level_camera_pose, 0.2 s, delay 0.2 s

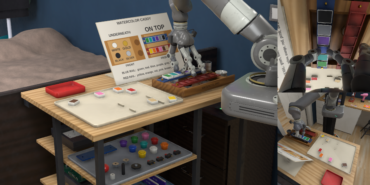R 173 560 1958, 0 100 0, 64 0 -77, 16, tips 0 -21 176, 30 114 166, 0 19 178, -30 114 166. Camera 639, 0 33 95, 100 1 0
R543640740500600500564500423016t500500500i500500500m500500500r500500500

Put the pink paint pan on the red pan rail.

R543636739500600500566500425034t500491500i500510491m500509499r500511492
